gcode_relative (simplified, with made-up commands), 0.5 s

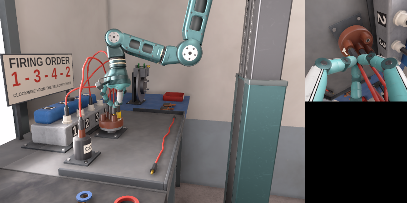R 401 37 932, 26 -33 -91, 58 -70 42, 4, tips 0 -8 149, 10 6 150, -10 6 150. Base. Camera 98 814 1130, 19 -96 -22, -98 -19 2

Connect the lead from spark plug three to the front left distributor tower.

G91 G1 X-1.9 Y2.2 Z-17.4 A0.0 B0.0 C0.0 S0.0
M100 (thumb) 0.0 4.2 -2.4
M100 (index) -3.9 -2.9 -3.1
M100 (middle) 4.4 -2.3 -3.3
